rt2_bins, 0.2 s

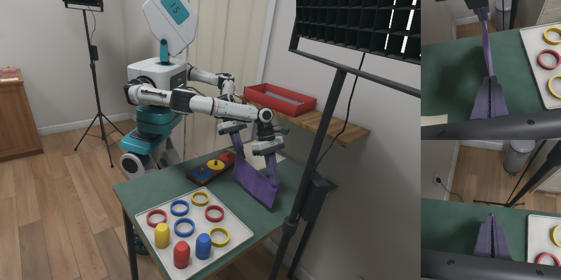R 695 -334 159, 37 -29 -88, -61 -79 0, 2. L 543 -215 162, 49 -38 -79, -61 -79 0, 2. Base. Camera 631 -1122 723, -22 85 -48, 95 29 8

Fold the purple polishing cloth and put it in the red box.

0 126 129 132 129 128 127 255 127 129 132 128 127 127 251 128 128 128
